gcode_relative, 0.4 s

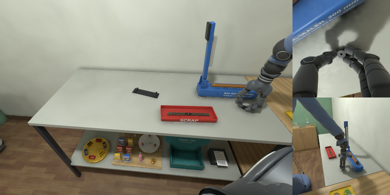R 411 -815 25, 3 5 -100, -87 -50 -5, 17, tips 0 -23 177, 15 19 178, -15 15 178. Camera 130 -44 591, 69 -32 -65, -42 -91 0

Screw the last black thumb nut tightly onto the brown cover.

G91 G1 X0.0 Y0.0 Z0.0 A0.0 B0.0 C0.0 S0.0
M100 (thumb) 0.0 6.5 -2.3
M100 (index) 0.0 -3.3 -0.9
M100 (middle) 0.0 1.2 -1.1
